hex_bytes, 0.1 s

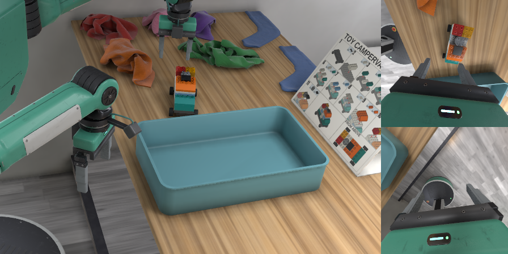R -129 798 948, 0 100 0, -28 0 -96, 110. L 34 828 1566, 0 100 0, 100 0 2, 72. Base. Camera 1025, 6 57 82, 99 -10 0

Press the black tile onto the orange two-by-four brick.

8048038038008008000007E67C477380080080042C800800800
